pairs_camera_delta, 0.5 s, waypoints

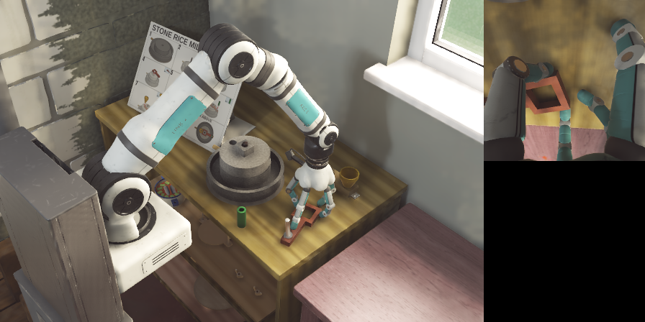R 192 123 1663, -3 79 61, 97 16 -17, 55, tips 0 -38 147, 90 -29 145, 16 23 143, -23 34 147, -100 -33 140. Base. Camera 1199, 0 -76 -66

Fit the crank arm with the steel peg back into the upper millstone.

position x=+0 y=+0 z=+0 rotation rx=+0.0 ry=+0.1 rz=-0.1 grip=+20 thumb thumb_x=+0 thumb_y=-11 thumb_z=+0 index index_x=+9 index_y=-3 index_z=-4 middle middle_x=+8 middle_y=+12 middle_z=+3 ring ring_x=-6 ring_y=+7 ring_z=+0 little little_x=-5 little_y=-2 little_z=-4
